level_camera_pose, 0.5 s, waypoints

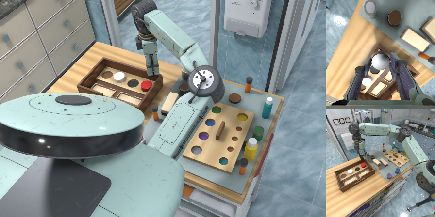R -110 874 985, 1 100 0, 13 0 -99, 46. Base. Camera 997, -6 75 66, 100 8 0
R473718496501600500513500401046 B500500500

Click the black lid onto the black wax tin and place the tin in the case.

R450723500500600500513500401037
